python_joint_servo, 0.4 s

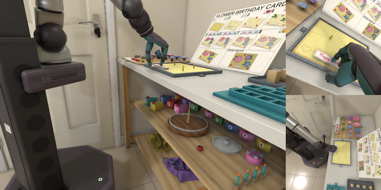R joints 97 18 29 118 46 24 -67, 294 -367 812, 12 13 -98, 77 -64 1, 22, tips 15 21 125, 15 72 126, 7 43 74, -10 40 66, -21 39 59. Torso joints 504. Base. Camera -350 -697 901, 81 50 -31, 52 -85 0
arm.servo_j([1.691, 0.322, 0.512, 2.051, 0.797, 0.419, -1.163])
arm.gripper.move(0.022)
arm.move_thumb(0.015, 0.021, 0.125)
arm.move_index(0.015, 0.072, 0.126)
arm.move_middle(0.007, 0.043, 0.074)
arm.move_ring(-0.010, 0.040, 0.066)
arm.move_little(-0.021, 0.039, 0.059)
torso.move(0.504)
base.move(0.000, 0.000, 0.000)

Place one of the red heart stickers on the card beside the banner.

arm.servo_j([1.653, 0.249, 0.485, 2.032, 0.737, 0.495, -1.076])
arm.gripper.move(0.017)
arm.move_thumb(0.015, 0.024, 0.124)
arm.move_index(0.015, 0.069, 0.125)
arm.move_middle(0.007, 0.043, 0.071)
arm.move_ring(-0.010, 0.041, 0.063)
arm.move_little(-0.021, 0.039, 0.057)
